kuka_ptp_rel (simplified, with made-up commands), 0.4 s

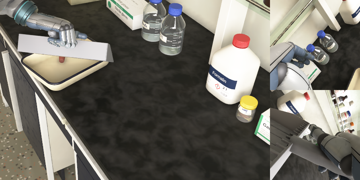R joints 136 -4 81 96 40 114 -139, 457 136 217, 36 -38 -85, 93 21 30, 0, tips 64 96 79, 21 35 76, 5 32 69, -11 29 63, -27 30 57. L joints 147 84 89 99 -37 -150 90, 391 467 345, 0 0 -100, -92 -39 0, 93, tips 15 10 122, 21 -103 119, 4 -105 123, -13 -106 119, -28 -102 98. Torso joints 659. Camera 694 -656 795, -6 77 -64, 99 12 5

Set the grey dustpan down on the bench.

R: PTP_REL {A1 -3.53, A2 4.42, A3 -3.52, A4 3.59, A5 -3.06, A6 2.78, A7 13.90}
L: PTP_REL {A1 -0.01, A2 0.02, A3 0.00, A4 -0.02, A5 -0.04, A6 0.04, A7 -0.06}
